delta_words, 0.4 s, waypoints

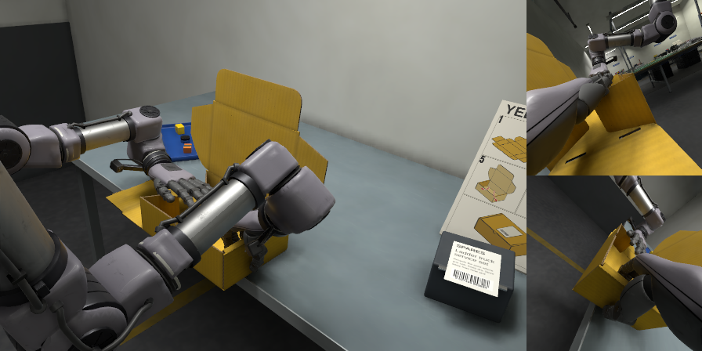R -15 488 606, 1 99 17, -68 -12 72, 33, tips 15 23 124, 23 71 125, 5 71 125, -13 70 122, -33 69 110. L -162 506 736, 24 80 -55, -62 56 55, 28, tips 51 -105 75, 30 -143 97, 5 -153 102, -20 -144 98, -44 -122 84. Base. Camera 1317, 2 47 88, 100 -4 0

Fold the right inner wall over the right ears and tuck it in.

R right 1 down 3 near 2 tipnear 1 tipright 2 close 1t500500500i500500500m500499500r500501500l499502500 L left 4 down 5 near 2 tipleft 1 open 1t499500500i500500500m500500500r500500500l501502503 B500500500
